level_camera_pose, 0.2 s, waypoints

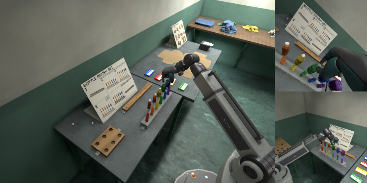R 225 629 815, 0 100 0, -83 0 56, 0, tips 17 41 121, 15 64 122, 7 34 77, -8 30 71, -17 31 63. Base. Camera 874, 4 66 75, 100 -6 0
R556657454500600500417500556000t500500500i500500500m500500500r500500500l500500500 B500500500

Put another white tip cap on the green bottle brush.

Rt499504499i501496500r499500499l501500500
